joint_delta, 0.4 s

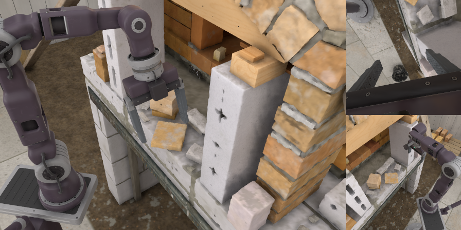R joints -31 -7 0 100 -10 78 -95, 389 62 228, 21 -7 -97, 79 61 13, 102. Camera 495 -465 742, -12 74 -66, 99 16 1

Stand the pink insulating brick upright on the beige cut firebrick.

R607595380439642434519495
